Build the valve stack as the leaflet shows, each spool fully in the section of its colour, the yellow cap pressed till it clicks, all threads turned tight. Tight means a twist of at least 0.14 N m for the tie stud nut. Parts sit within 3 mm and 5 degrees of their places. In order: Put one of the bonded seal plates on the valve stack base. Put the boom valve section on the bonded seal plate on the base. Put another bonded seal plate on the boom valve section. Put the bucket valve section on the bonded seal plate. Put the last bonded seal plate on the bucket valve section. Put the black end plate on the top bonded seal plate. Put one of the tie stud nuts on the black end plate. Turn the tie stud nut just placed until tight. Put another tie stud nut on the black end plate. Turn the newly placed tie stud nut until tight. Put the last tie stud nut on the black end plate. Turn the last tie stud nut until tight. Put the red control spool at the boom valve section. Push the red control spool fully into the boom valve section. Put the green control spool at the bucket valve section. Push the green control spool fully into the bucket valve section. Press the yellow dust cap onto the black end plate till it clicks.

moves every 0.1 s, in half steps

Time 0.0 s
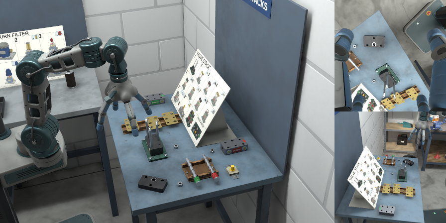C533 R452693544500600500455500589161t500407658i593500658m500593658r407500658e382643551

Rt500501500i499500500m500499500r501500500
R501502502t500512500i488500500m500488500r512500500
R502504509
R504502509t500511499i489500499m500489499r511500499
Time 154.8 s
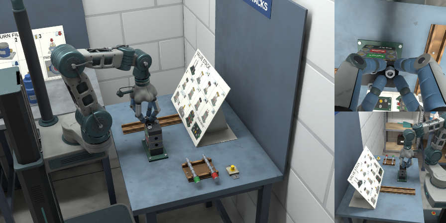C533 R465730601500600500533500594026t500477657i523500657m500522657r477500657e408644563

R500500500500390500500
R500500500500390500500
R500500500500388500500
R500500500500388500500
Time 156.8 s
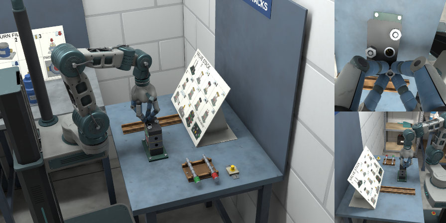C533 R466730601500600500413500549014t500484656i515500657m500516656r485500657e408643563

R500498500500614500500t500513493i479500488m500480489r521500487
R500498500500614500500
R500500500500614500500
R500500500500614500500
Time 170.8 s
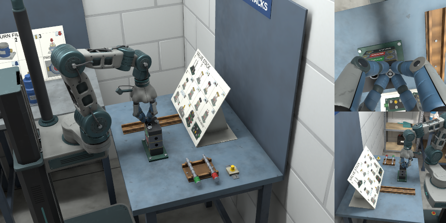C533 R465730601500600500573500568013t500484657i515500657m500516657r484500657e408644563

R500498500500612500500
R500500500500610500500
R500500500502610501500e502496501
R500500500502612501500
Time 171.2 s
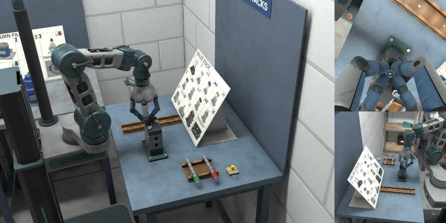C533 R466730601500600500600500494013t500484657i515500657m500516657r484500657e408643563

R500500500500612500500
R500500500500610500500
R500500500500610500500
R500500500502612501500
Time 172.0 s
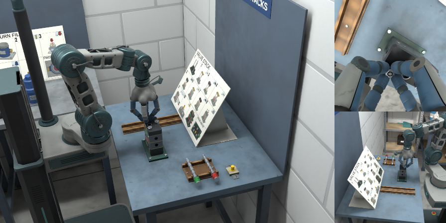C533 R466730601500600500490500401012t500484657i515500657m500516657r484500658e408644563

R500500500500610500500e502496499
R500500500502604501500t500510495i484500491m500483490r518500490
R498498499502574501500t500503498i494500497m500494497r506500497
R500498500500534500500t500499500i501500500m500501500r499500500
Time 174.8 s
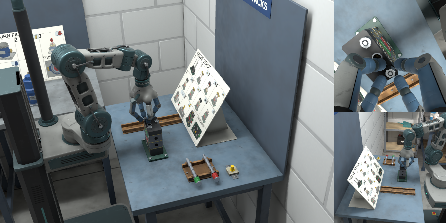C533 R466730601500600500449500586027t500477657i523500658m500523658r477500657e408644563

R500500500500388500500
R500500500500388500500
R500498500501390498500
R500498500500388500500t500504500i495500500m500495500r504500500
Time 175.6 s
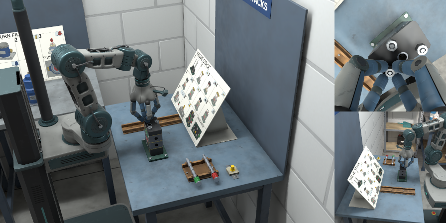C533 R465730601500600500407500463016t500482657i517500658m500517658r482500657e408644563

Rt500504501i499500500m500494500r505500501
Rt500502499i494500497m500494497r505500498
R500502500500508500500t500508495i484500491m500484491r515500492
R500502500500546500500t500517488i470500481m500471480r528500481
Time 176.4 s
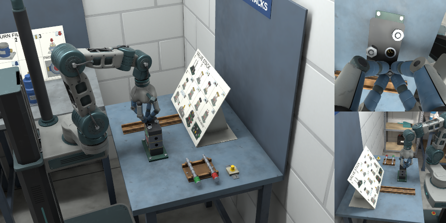C533 R465730601500600500410500544011t500484656i515500657m500515657r484500657e408643563

R500498500500612500500t500525484i461500470m500461469r538500470
R500498500500612500500
R500498500500614500500
R500498500500614500500
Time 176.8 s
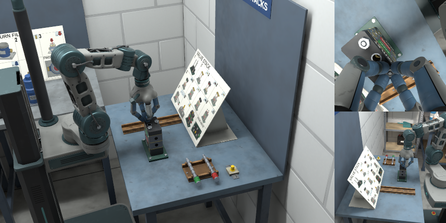C533 R465730601500600500461500592011t500485656i515500657m500514657r485500657e408643563

R500498500500612500500
R500498500500612500500
R500498500500614500500
R500498500500614500500
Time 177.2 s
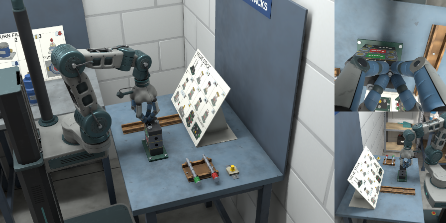C533 R465730601500600500541500591011t500485656i515500657m500514657r485500657e408643563

R500498500500614500500
R500498500500614500500
R500498500499612502500
R500498500499612502500e504494501
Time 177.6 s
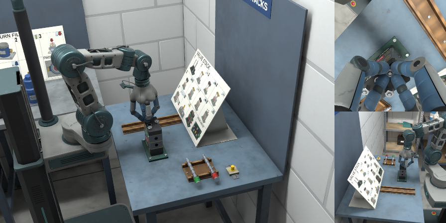C533 R466730601500600500597500522011t500484656i515500657m500514657r485500657e408644563

R500498500500614500500
R498498499500614500500
R498498499502612501500
R498500499500612500500
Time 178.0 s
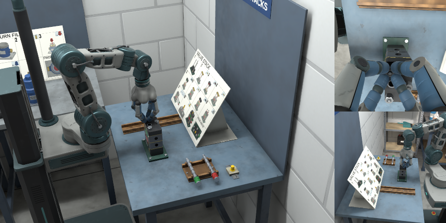C533 R466730601500600500588500452011t500485656i515500657m500514657r485500657e408643563

R498500499500614500500
R500500500499614502500
R500500500502606501500
R500500500502568501500t500522486i464500473m500464472r536500472
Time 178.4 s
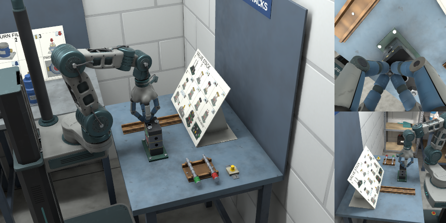C533 R466731601500600500521500402011t500484656i515500657m500514657r485500657e408644563

Rt500518490i470500480m500469479r530500479
Rt500521488i467500476m500466475r533500475
R499500502500502500500t500523485i463500472m500463470r537500471
Rt500525484i462500470m500461469r538500469
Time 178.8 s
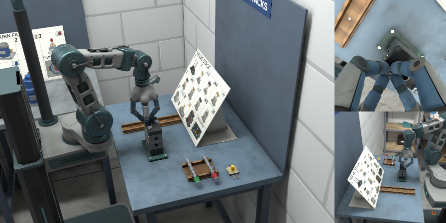C533 R466731601500600500516500401011t500484656i515500657m500514657r485500657e408644563

hold
Rt500519489i470500479m500469478r530500478
Rt500507497i489500494m500489494r511500494
Rt500499500i501500500m500501500r499500500
Rt500497500i503500500m500503500r497500500
R500500500t500495500i505500500m500504500r495500500
Rt500492501i508500500m500508500r493500500
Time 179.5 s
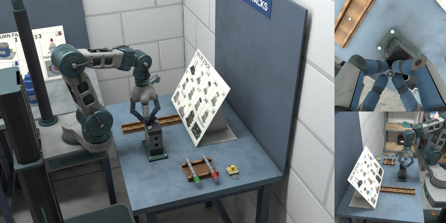C533 R466730601500600500515500401018t500481656i518500657m500518657r481500657e408644563

Rt500495501m500509500
Ri504500500m500506500r497500500
R500494500t500497500i505500500m500505500r496500500
R501468496501504496500
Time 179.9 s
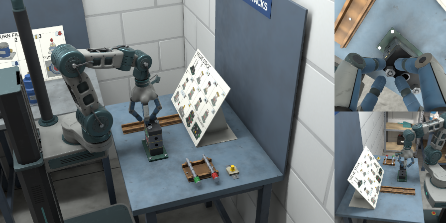C533 R466730601500600500515500401032t500475657i525500657m500526657r475500657e408644563

R505440489502510492500
R519430470505516491500i501500500
R534438449505520489500
R547464432505522489500
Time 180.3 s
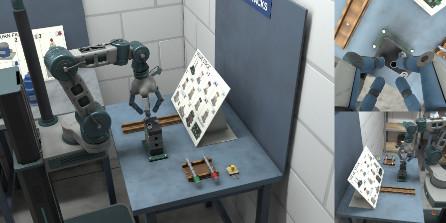C533 R470717595507600503505502400036t500473657i528500657m500528657r473500657e401645561

R556492422506522487500
R559516419506522487500
R559528421506522487500
R556536422506522487500
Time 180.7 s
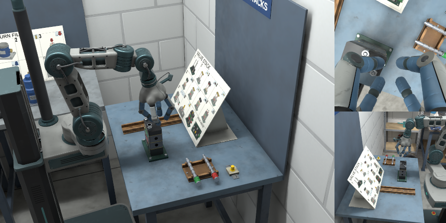C533 R482719579516599505489507401036t500473657i528500657m500528657r473500657e401643565

R556542424506522485500
R555548426508522486500
R555552428508520486500
R556554432508520486500
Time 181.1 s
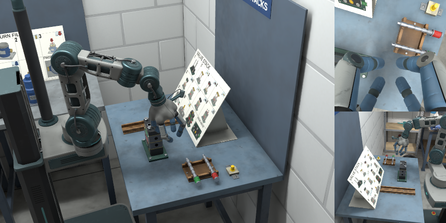C533 R494728563526596508475514404036t500473657i528500657m500528657r473500657e409642565

R557556435510522486500e555506471
R556558437510522486500
R555560440510520486500
R556560453509518488500
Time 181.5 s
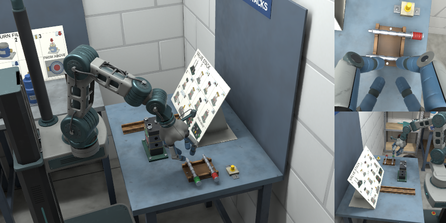C533 R506740549536593510462524411036t500473657i528500657m500528657r473500657e422644559

R553554467509516490500
R532534482506510493500
R512512495
hold
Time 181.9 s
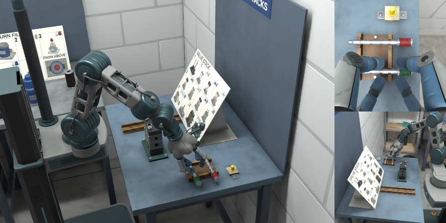C533 R513747544540591511457530415036t500473657i528500657m500528657r473500657e430647554

hold
R501502502
hold
R519508507
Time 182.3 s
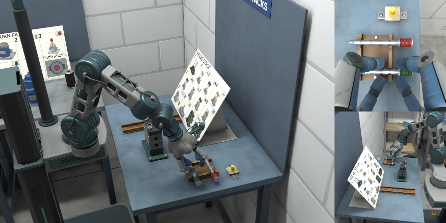C533 R513747544541591511457530415036t500473657i528500657m500528657r473500657e430647554

R551522518
R570538523
R567552520
R548552515
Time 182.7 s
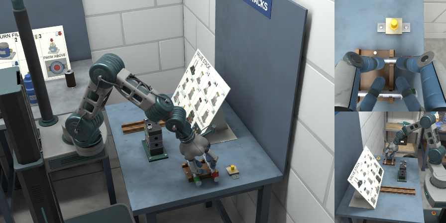C533 R525754548540591511457530415036t500473657i528500657m500528657r473500657e443652555

R530544510
R515528504
hold
R501502498
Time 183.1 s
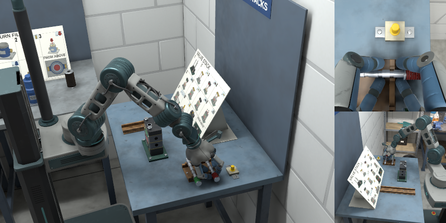C533 R529761549540591511457530415036t500473657i528500657m500528657r473500657e450655554

hold
Rt500504500i496500500m500496500r505500500
hold
Rt500504500i495500500m500495500
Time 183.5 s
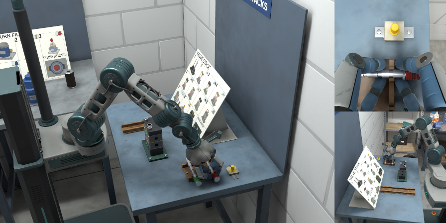C533 R529761549541591511457530415031t500476657i526500658m500526658r477500657e450655554

Rt500504500i495500500m500495500r505500500
Rt500504500i494500499m500494499r505500500
Rt500499500i494500499m500494499r505500500
Rt500499500i494500500m500499500r499500500
Rt500503499i496500498m500496498r504500498
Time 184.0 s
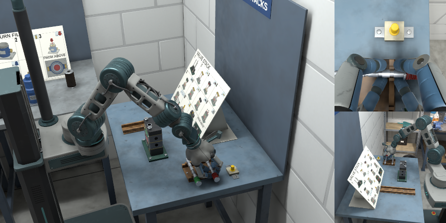C533 R529761549541591511457530415026t500477657i521500658m500523658r479500658e449655554

Rt500509497i490500495m500489495r512500495
Rt500513494i483500490m500481490r519500490
Rt500513494i481500490m500480490r521500489
hold
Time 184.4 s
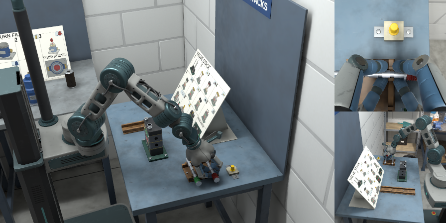C533 R529761549541591511457530415020t500481657i519500656m500520657r481500657e450655554

Ri483500491m500482491r519500490
hold
hold
R489478501
R478460498
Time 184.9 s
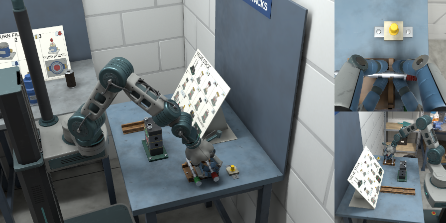C533 R528759549541591511457530415020t500481657i519500656m500520657r481500657e449654554

R451450499
R428454499e418468503
R411466501
R400478502
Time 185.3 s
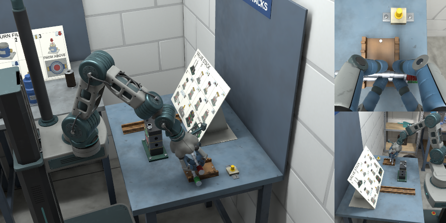C533 R512750549541591511457530415020t500481657i519500656m500520657r481500657e433648556

R398488508
R400494510
R401500513
R408506517i484499491m499483491r520499489
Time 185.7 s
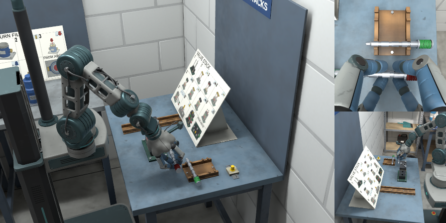C533 R491750551541590511457530415020t500481657i519500656m500520657r481500657e415643558

R428510520i484499491m499483491r520499489e439496502
R449510519i484499491m499483491r520499489e455500496
R472506513i484499492m499483492r520499490
R490502506i484499492m499484492r520499490
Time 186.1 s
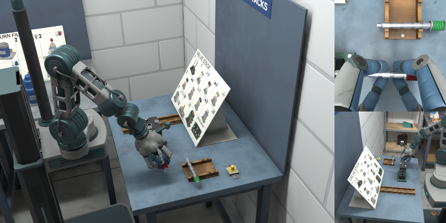C533 R482752555541591511457530415020t500481657i519500656m500520657r481500657e405643559

Ri484499492m499484492r520499490
Ri484499491m499483491r520499489
R499498502i484499491m498483491r520499489
R500500508502498501500i484499492m498484492r520499489
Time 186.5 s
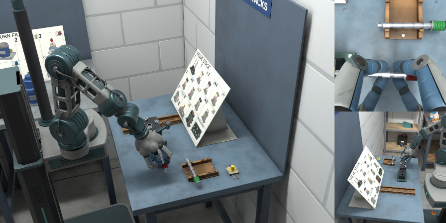C533 R482752555541591511457530415020t500481657i519500656m500520657r481500657e405643559

R496500514504496501500i484498492m498484492r520499489
R496498515i484498492m498484492r520498489
R495498517i484498492m498484492r520498489
R495500519i484498492m498484492r520498489
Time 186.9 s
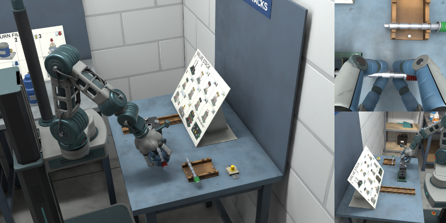C533 R481752558540591513458531415020t500481657i519500656m500520657r481500657e404643559

R495500519i484498492m498484492r520498489e490502497
R494498523i484498492m498484492r520498489e486502498
R490498528i484498492m498484492r520498489e485502502
R491498535i484498492m498484492r520498489
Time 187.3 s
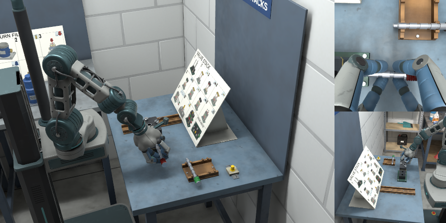C533 R480752563540591513458531415020t500481657i519500656m500520657r481500657e402643560

R488498536i484498492m498484492r520498489
R491498525i484498492m498484492r520498489
Ri484498492m498484492r520498489
R499500502i484498492m498484492r520498489
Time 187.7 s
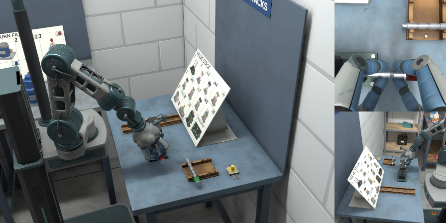C533 R479752568540591513458531415020t500481657i519500656m500520657r481500657e400643561

Ri484498492m498484492r520498489
Ri484498492m498484492r520498489
Ri484498492m498484492r520498489
Ri484498492m498484492r520498489
Ri485498492m498485492r519498489
Rt500506498i493499497m499493497r509499496
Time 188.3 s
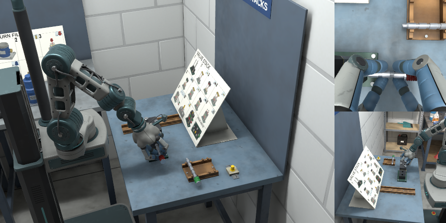C533 R479752568540591513458531415020t500481657i519500656m500520656r481500657e401643561

Rt500499500i501500500m500501500r499500500
Rt500498500i502500500m500502500r498500500
Rt500496500i504500500m500504500r496500500
Rt500495500i505500500m500505500r494500500
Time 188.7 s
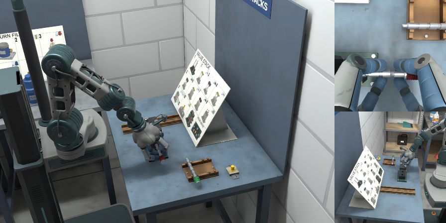C533 R478752568540591513458531415027t500477657i522500657m500523657r477500658e401643561

Rt500494500i506500500m500506500r494500500
Rt500497500i504500500m500506500
Rr499500500
R495488497m500501501
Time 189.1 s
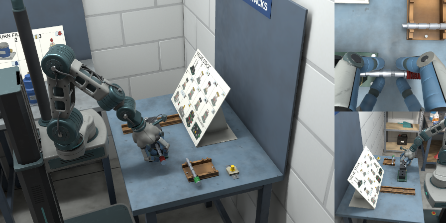C533 R478751568540591513458531415037t500473657i527500657m500529657r473500658e400643561

R486468492i500500501m500500501r502500500
R485458479504500501500t500504501i496500501m500496501r505500500
R494466461507500504500t500504500m500495500r505500500
R508482448512498508500t500505500i495500500m500494500r505500500
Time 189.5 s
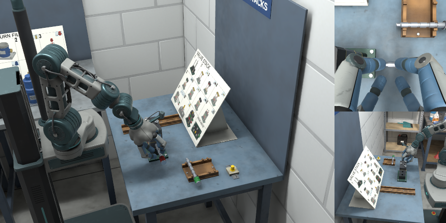C533 R476744562539591517458533416030t500477658i524500658m500526658r477500658e394642561

R516494440516496510500t500506500i494500500m500494500r505500500e534510468
R518500441516496510500i494500500m500494500r505500500
R515504444514498508500t500505500i494500500m500494500r505500500
R521512454511498505500t500506500i494500500m500494500r505500500
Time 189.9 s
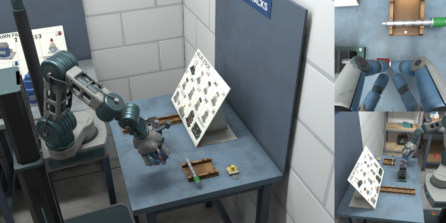C533 R479744552532591526457539418019t500482658i518500658m500519658r482500658e403645553

R523522463507500504500t500506500i494500500m500494500r505500500
R519526476t500506500i494500500m500494500r506500500
R517528492500500500500t500506500i494500500m500494500r506500500
R509524505t500506500i494500500m500494500r506500500
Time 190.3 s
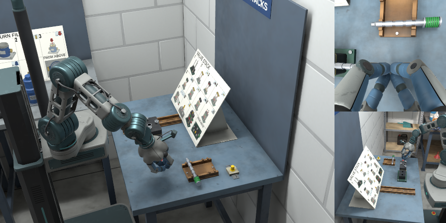C533 R484750546530591530457541420005t500489659i512500659m500513659r488500659e411648547

R505516514t500506499i493500499m500493499r507500499
R499508518i494500497m500495497r505500497
R496504522t500508496i490500495m500491495r509500495
R493500525
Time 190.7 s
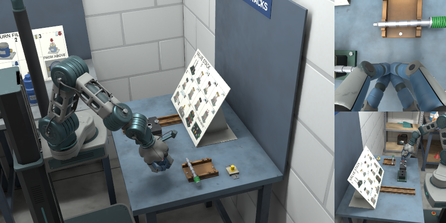C533 R484752549531591529457541419002t500490659i511500659m500511659r489500658e411648548

R491500533m500491496
R489500541t500507497
R486500550t500506497i491500496r507500497
R487502557m500492497
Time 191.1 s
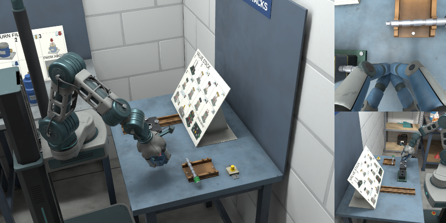C533 R481751558531591529457541419002t500490659i511500659m500511659r489500659e409647552

R487502555t500517489i475500484m500476485r524500485
R487500546t500527481i461500470m500462471r538500471
R490500539t500531477i456500462m500457463r543500463
R492500529t500531478m500458464
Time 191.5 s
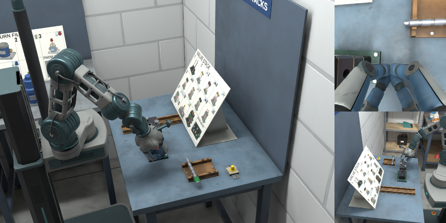C533 R479752567531591529457541419000t500492658i509500658m500509658r491500658e407645556

R494500523r542500464
R496500514
Rt500527480i461500467m500462468r538500468
Rt500522485i468500476m500469477r531500477
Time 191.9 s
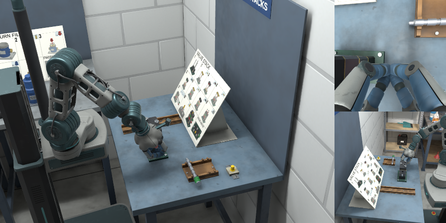C533 R478752569531591529457541420000t500492658i509500658m500509658r491500658e406645557

Rt500516490i476500484m500478485r523500485
Rt500510494i485500490m500486491r514500491
Rt500504498i495500497m500496497r504500497
Rt500504498r504500497
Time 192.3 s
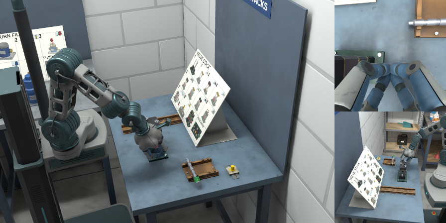C533 R478752569531591529457541420002t500490658i511500659m500511658r490500658e406645557

Rt500504498r504500497
Ri494500496m500495497
Rt500504497
hold
Rr504500498
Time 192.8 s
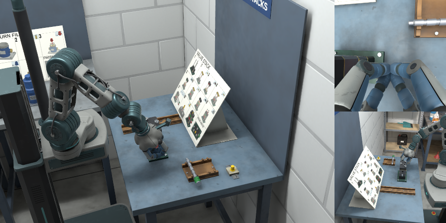C533 R478752569531591529457541420003t500489658i511500658m500511658r490500657e406645557

Rt500503498i494500497
Rr503500498
hold
Rm500496497
hold
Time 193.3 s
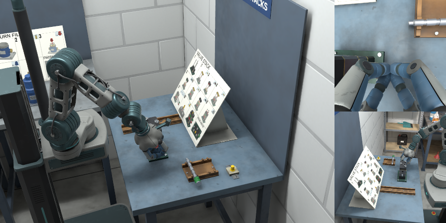C533 R478752569531591529457541420003t500489657i511500658m500511657r490500657e406645557

hold
R499498502t500505498i492500496m500493497r505500497
R507488481t500503499i494500497m500495498r503500498
R517480453496500499500t500494500i505500499m500505500r494500500
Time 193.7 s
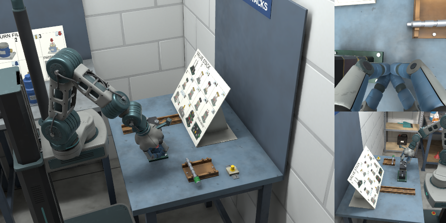C533 R479750566531591529457540419004t500489658i511500658m500512657r488500657e406645556

R532484428491502495500t500484500i515500499m500515500r485500500
R544496421488504492500t500483500i517500500m500517500r483500500
R552504421484504491500i513500500m500512500
R556508424482504491500i506500500r494500500e527516483
